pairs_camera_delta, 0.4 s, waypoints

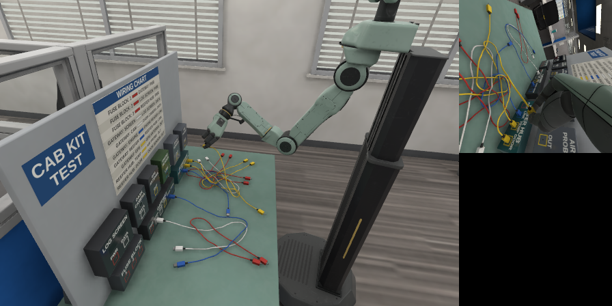R -117 -44 1264, -60 63 49, -16 51 -85, 0, tips 19 44 148, 21 72 151, 8 54 76, -14 52 67. Base. Camera 816, 4 -85 -53

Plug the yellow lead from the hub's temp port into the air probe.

position x=-56 y=-12 z=+18 rotation rx=+0.6 ry=-1.0 rz=-1.1 thumb thumb_x=+7 thumb_y=+35 thumb_z=-17 index index_x=+8 index_y=-39 index_z=-20 middle middle_x=+0 middle_y=-1 middle_z=+1 ring ring_x=+0 ring_y=+0 ring_z=+0 | base forward=+0 left=+0 turn_left=+0.0
